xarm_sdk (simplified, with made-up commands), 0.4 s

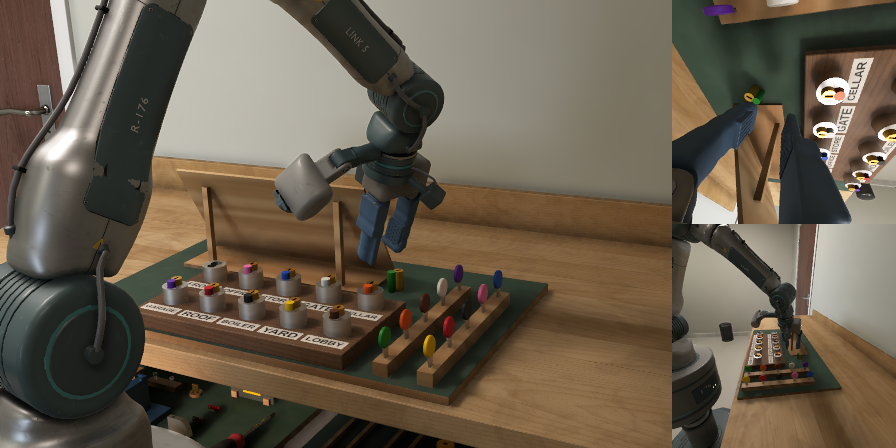R 547 144 91, 4 36 -93, -100 2 -4, 35. Camera -228 -723 498, 61 74 -30, 76 -65 -5
arm.set_servo_cartesian([547.1, 143.8, 90.9, -177.7, 20.9, -90.4])
arm.set_gripper_position(328)

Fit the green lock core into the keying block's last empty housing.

arm.set_servo_cartesian([586.3, 147.4, 74.8, -179.9, 26.6, -98.6])
